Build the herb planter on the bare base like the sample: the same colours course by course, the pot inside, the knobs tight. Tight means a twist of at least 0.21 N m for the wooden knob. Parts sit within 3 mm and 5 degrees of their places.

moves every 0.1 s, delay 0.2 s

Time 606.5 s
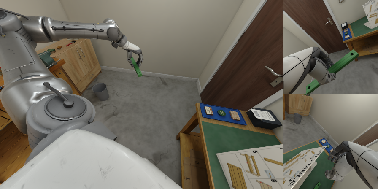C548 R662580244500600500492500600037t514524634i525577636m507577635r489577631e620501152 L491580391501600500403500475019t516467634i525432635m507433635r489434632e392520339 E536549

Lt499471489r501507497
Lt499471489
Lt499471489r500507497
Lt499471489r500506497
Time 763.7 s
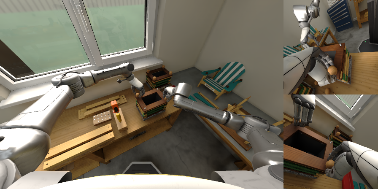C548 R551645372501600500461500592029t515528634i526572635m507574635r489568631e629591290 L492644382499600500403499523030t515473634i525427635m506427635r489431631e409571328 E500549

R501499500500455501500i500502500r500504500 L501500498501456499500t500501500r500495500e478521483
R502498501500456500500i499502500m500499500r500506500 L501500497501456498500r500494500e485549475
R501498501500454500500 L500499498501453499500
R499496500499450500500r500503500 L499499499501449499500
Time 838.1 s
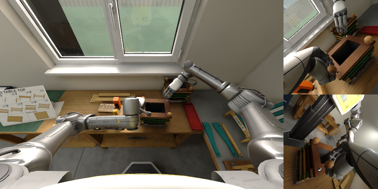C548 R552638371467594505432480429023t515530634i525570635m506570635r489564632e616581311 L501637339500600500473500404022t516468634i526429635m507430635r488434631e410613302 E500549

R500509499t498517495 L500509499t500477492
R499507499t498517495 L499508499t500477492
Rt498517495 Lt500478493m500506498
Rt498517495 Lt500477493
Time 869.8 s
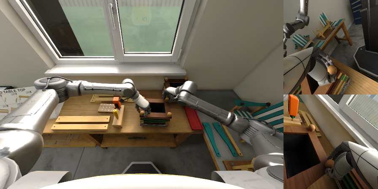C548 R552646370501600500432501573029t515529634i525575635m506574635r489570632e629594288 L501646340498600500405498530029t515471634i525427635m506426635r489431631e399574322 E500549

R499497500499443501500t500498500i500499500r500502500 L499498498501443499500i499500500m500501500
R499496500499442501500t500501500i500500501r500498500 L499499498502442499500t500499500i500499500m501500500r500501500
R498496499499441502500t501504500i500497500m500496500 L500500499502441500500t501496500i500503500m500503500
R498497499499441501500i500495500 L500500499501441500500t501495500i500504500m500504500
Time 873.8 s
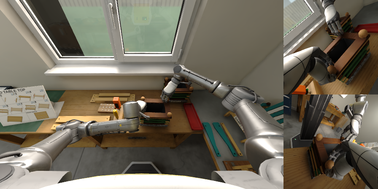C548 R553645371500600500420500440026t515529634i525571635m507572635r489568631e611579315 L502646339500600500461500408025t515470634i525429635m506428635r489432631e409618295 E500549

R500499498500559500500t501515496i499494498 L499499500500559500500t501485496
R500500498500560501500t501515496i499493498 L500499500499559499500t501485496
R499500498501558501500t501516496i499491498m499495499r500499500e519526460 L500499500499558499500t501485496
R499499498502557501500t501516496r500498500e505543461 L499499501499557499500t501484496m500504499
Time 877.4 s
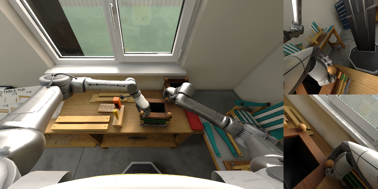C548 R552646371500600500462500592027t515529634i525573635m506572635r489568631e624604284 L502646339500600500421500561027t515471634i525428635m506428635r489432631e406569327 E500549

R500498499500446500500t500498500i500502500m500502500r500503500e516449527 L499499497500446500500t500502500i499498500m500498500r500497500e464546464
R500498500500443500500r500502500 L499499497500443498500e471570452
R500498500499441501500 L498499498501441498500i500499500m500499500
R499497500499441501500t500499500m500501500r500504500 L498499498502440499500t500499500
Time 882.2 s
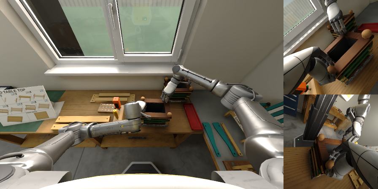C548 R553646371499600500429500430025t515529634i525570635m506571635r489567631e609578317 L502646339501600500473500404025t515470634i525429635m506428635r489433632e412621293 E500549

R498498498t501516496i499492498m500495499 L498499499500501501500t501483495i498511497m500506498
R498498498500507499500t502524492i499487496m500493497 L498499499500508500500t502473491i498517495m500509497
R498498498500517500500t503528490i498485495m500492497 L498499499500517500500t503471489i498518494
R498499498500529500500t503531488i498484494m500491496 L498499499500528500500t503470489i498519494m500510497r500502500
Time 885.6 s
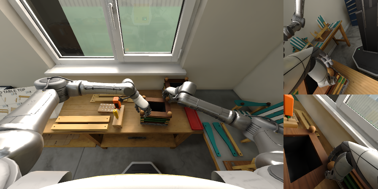C548 R552646371500600500452500588040t514523634i525579635m507579635r488580632e628596287 L501645339500600500414500552040t514477634i525422635m507421636r488420631e403572325 E500549

R503499501500476500500t500505500i500498500m500498500r500494500 L501500503500476500500t500493499i500503500m500502499r500506500
R500499499500462499500t500501500i500499500r500498500 L499500499500463500500t500498500i500502500m500503500r500502500e476521480
R499498499500453499500t500503500i500496500m500495500r500496500e502459527 L499499497500453500500t501496500i500505500m500505500r500504500e475540470
R500497499500456500500t501504500i500495500m500495500r500495500 L498499497501455499500t500501500i500505500r500505500
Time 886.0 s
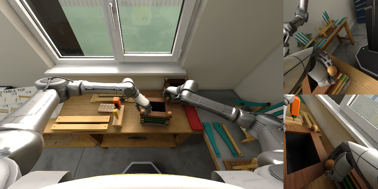C548 R554646372500600500438500579038t514524634i525578636m507578635r488576632e631590288 L502646343499600500407499537036t514475634i525422636m507422635r488424631e402572324 E500549

R499497499500464501500i500495500m500495500 L499499498501463498500t500502500i500505500m500505500
R499498499500478501500t501504500i500494500m500495500 L500499499501477499500t500499500i500501500m500501500
R499499499499490501500t501504500i500499500m500500499 Lt501491499i500503499m500501500
Rt500503499i500498499m500499499r500497500 L501499499501498500500t501484497i499507498m500502499r500502500
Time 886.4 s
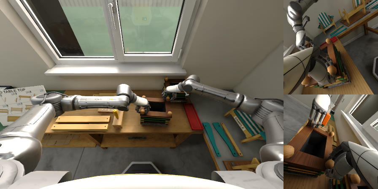C548 R555646372501600501405501532029t515528634i525573636m507573636r488570632e631577298 L503646342500600499402500480029t515474634i525428636m506428635r488429631e395588313 E500549

Rt501509498i499495498m500497499 L500499498t502482495i499509497m500504498r500503500
Rt501511497i499493498m500495499 Lt501483496i499508498
R500498499500501500500t501512497i499493498 Lt502481495i499510498m500505499r500502500
R500498499500507500500t501518494i499490497m500493497 L501499499500507500500t503472490i498515495m500508498
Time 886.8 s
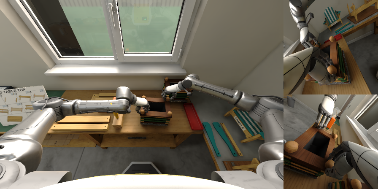C548 R554646372500600500403500523026t515530634i525571635m507572635r488567632e630577300 L503646342500600500404500471024t515470634i525430635m506430635r488432631e394591311 E500549

R500499499500514500500t501520494i499488497 L500499498500515500500t503469488i498517494m500508497
R500499498500524499500t502521494m500492498r500499500 L500499498500525500500t503467488i498518494m500509497r500502500
R500499498501533499500t502524492i498486496m499492498 L500499498500533500500t503468488
R499499497501538500500t502527491i498483495m499492498 L500499498500538500500t503469488i498519493
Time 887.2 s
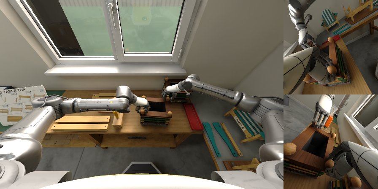C548 R554646372500600499405500532024t515531634i525571635m507571635r488567632e631577298 L503646342500600500402500480023t515470634i524430635m507431635r488434631e394588313 E500549

R498499496501539501500t503529489i497481494m500491497 L500499497500539500500t503469488e524473524
R498498496501534501500t503529489i497482494 L499498496499534500500t503470488i499521493m500505498
R499498498501527500500t502526491i497486495m500491497 L499498495499527500500t502474491i499519494m500504499
R500498499501516499500t501510497i499495498m499495498 L498499494499517501500t501489497i500509498m500501499
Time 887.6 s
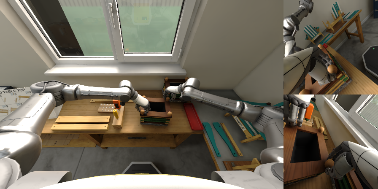C548 R554646371499600499436500577022t516532634i526569635m506571636r488566632e632588288 L502646343500600501406500534021t515469634i523428636m506434634r488435631e401573323 E500549

R500498499501507499500t500499500i500502500m499499499 Lt500501500i500501499m500498500
Rt500499500r500501500 Lt500501500i500500499r500499500
Rt500499500i500501500m501500500r500502500 Lt500501500m501498501r500498500
Rt500499500i499501500m500501500r500502500 L498499497i500499501r500498500
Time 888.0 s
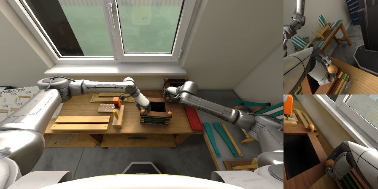C549 R554646371499600500452499587024t515531634i527570635m506572636r488566632e630592287 L503646343500600501414500551022t515469634i523427636m506434634r488436631e405572325 E500549

Rt500497500i499502500m500502500r500503500 Lt500500499i500497500m500499499r500497500
Rt499494500i499505500m500505500r500507500 Lt499504499i500494500m500494499r500493500
Rt499493500i499507500m500506500r500510500 Lt499506500i501494500m500490500r500490500
Ri499505500m500504500r500509500 Li501497500r500490500
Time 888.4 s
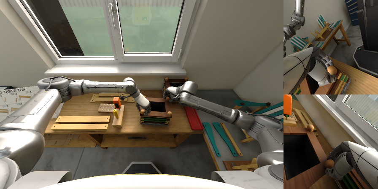C548 R554646372500600501452499588030t515528634i526574635m506574636r488569632e630593287 L503646342500600500414500552029t515473634i523425635m506430635r488432631e405572325 E500549

Rt500498500i499501500 Lt500502501i501500500m500496501
hold
Lt500499500i501500500m500501500
hold
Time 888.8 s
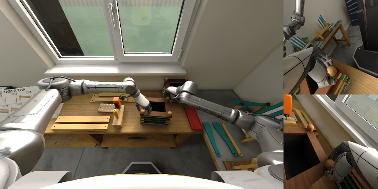C548 R554646372500600500452499588040t514523634i525579635m506579636r488579632e630593287 L502646342500600500414500552041t514478634i524422635m506421635r488421631e405572325 E500549

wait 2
R500489498t500497500i500503500m500502500r500503500 L499489498t500503500i500497500m500497500r500497500
R501478497t499494500i500506500m500506500r500506500 L497478497t499506500i500494500m500494500r500493500
R507466491t499491500i500509500m500509500r500509500 L491466491t499509500i500491500m500491500r500491500
R514460484i500507500 L484461483m500493500e480475497
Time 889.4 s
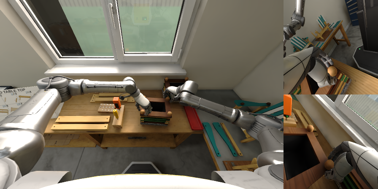C548 R554643372500600501452499588043t514521634i525580635m506580636r488581632e630592287 L502643342500600500414500552043t514479634i525419635m506420635r488419631e405572325 E500549

R522460476 L477461476
R526466471 L472467471
R527471470 L471471471
R525474473 L474474473
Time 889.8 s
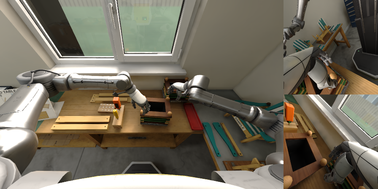C548 R561629365500600501452499588059t513514634i525588635m506588636r488589632e638582284 L496629335500600501414499552058t512486634i525412635m506412635r488412631e396562324 E500549

R520480480 L479480480
R513486486 L485487486
R507493493 L492494493
L497498497
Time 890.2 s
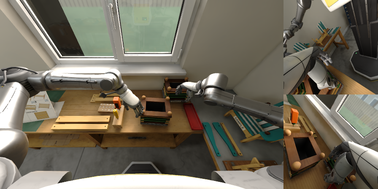C548 R571619356500600501452499588059t513513634i525588635m506589636r488589632e649568272 L486619326500600501414499552059t512487634i525412635m506412635r488411631e383554317 E500549

hold
hold
hold
hold
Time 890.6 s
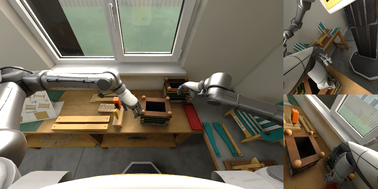C548 R572618355500600500452499588059t513513634i525588635m506589636r488589632e649567271 L485618325500600500414500552059t512487634i525412635m506412635r488411631e382554316 E500549

R499498498
L500499498
hold
hold
hold
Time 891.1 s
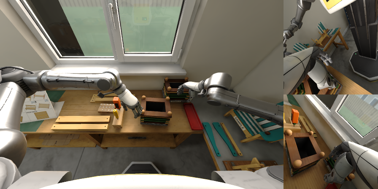C548 R572618355500600500452499588059t513513634i525588635m506589636r488589632e649567271 L485618325500600500414500552059t512487634i525412635m506412635r488411631e383554316 E500549

hold
hold
hold
hold
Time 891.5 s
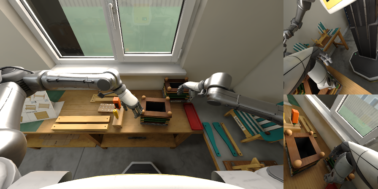C548 R572618355500600500452499588059t513513634i525588635m506589636r488589632e649567271 L485618325500600500414500552059t512487634i525412635m506412635r488411631e383554316 E500549

hold
hold
hold
hold
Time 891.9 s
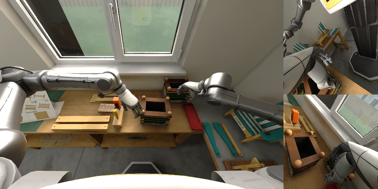C548 R572618355500600500452499588059t513513634i525588635m506589636r488589632e649567271 L485618325500600500414500552059t512487634i525412635m506412635r488411631e383554316 E500549

done
